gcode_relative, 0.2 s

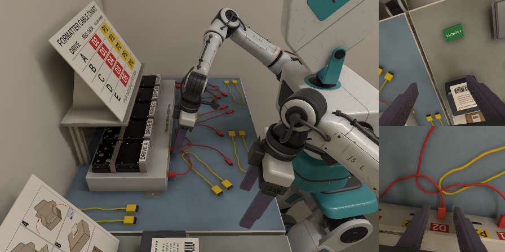R 504 -82 47, 26 -3 -96, 12 99 0, 44. L 376 321 208, 25 -7 -97, 26 97 0, 90. Base. Camera 540 712 722, -8 -80 -60, -99 11 -1

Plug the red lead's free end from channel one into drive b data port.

T1 G91 G1 X-20.6 Y4.9 Z12.9 A0.0 B0.0 C9.8 S43.7
